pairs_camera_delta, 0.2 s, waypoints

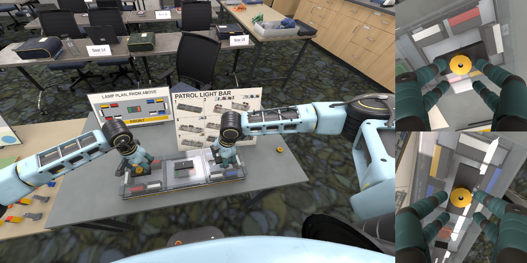R 103 115 624, 0 61 79, 48 70 -53, 36, tips 18 -26 131, 19 26 131, -19 26 131, -19 -26 131. L -234 140 604, 0 61 79, -98 -15 12, 36, tips 19 26 131, 19 -26 131, -19 -26 131, -19 26 131. Base. Camera 1530, 0 -61 -79

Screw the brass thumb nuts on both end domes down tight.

R: position x=+9 y=+6 z=-5 rotation rx=+0.0 ry=-21.3 rz=-27.8 grip=-1 thumb thumb_x=+0 thumb_y=+0 thumb_z=+0 index index_x=+0 index_y=+0 index_z=+0 middle middle_x=+0 middle_y=+0 middle_z=+0 ring ring_x=+0 ring_y=+0 ring_z=+0 | L: position x=-11 y=+1 z=+0 rotation rx=+0.0 ry=-21.4 rz=-27.1 grip=-1 thumb thumb_x=+0 thumb_y=+0 thumb_z=+0 index index_x=+0 index_y=+0 index_z=+0 middle middle_x=+0 middle_y=+0 middle_z=+0 ring ring_x=+0 ring_y=+1 ring_z=+0 | base forward=+0 left=+0 turn_left=+0.0
